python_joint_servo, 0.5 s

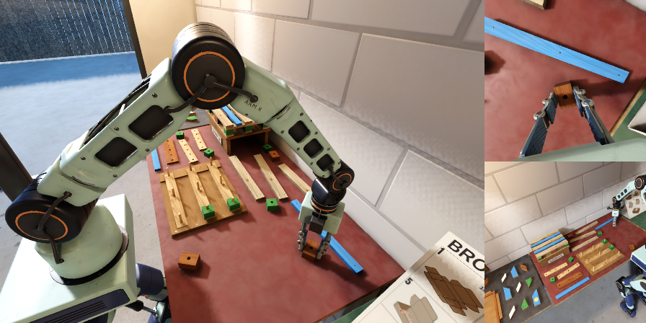R joints 17 47 8 93 -8 41 -44, 556 -107 28, 0 1 -100, 62 -78 -1, 38. Torso joints 353. Base. Camera 219 -402 630, 31 75 -59, 92 -39 -1
arm.servo_j([0.298, 0.813, 0.132, 1.627, -0.139, 0.714, -0.770])
arm.gripper.move(0.038)
torso.move(0.353)
base.move(0.000, 0.000, 0.000)

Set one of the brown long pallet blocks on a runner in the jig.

arm.servo_j([0.300, 0.798, 0.134, 1.629, -0.137, 0.727, -0.771])
arm.gripper.move(0.026)
